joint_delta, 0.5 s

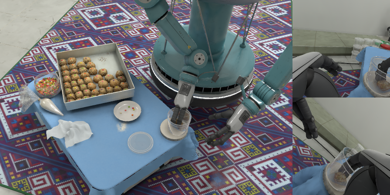R joints 34 -3 -85 45 -46 -62 123, 399 -21 25, 17 -2 -98, 97 -17 17, 61, tips 15 9 124, 21 85 125, 4 85 125. L joints 32 18 -64 41 25 30 63, 420 88 38, 4 -76 -65, -100 -4 -1, 92, tips 15 7 124, 21 -100 125, 4 -100 125. Torso joints 24. Camera 1102 39 851, -67 -18 -72, -28 96 2

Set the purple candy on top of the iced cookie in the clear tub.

R497491499491497498503501t500500500i500500500m500500500 L500500500500500500500499t500500500i500500500m500500500
